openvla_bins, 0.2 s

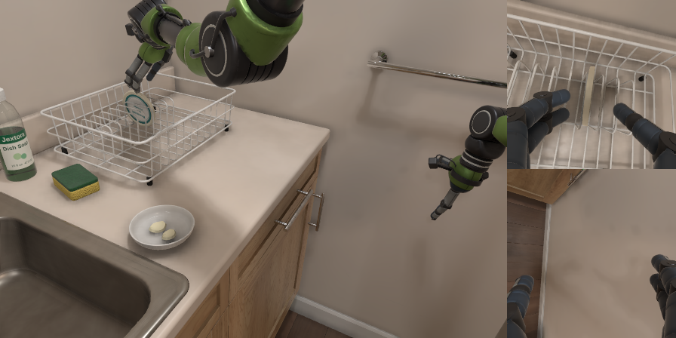R 478 49 943, -6 35 94, 23 -91 35, 126, tips 0 -75 146, 12 74 147, -12 74 147. L -296 -235 967, -49 54 68, 41 -54 73, 48, tips 0 33 145, 12 -32 147, -12 -32 147. Camera 623, 5 -86 -51

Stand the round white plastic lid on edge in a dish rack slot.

128 128 128 128 128 128 255 128 128 128 128 128 128 128 128 128 157 124 109 133 122 138 161 128 135 128 128 121 128 128 121 128
